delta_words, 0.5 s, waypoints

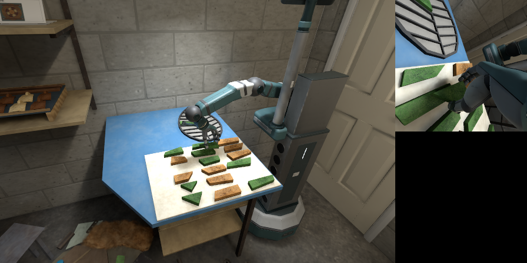R 90 640 868, 16 97 -20, 68 4 73, 56, tips 15 12 124, 21 83 125, 4 82 125. Base. Camera 711, 1 54 84, 100 -2 0

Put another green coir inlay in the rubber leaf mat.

R right 5 down 2 away 7 tipaway 4 cw 5 tipright 1 close 14t500510499i499493499m500497500 B500500500
